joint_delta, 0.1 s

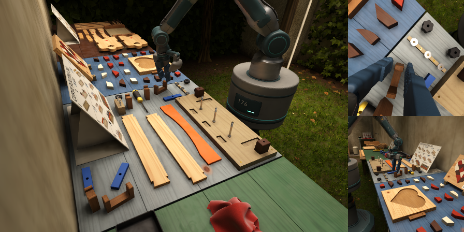R joints 47 39 104 -15 47 -39, 342 -406 71, -25 -2 -97, -5 100 0, 32. Torso joints 173. Base. Camera 1156 344 597, -62 -53 -58, -66 75 3

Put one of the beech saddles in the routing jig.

R501520500496480506500 B500500500
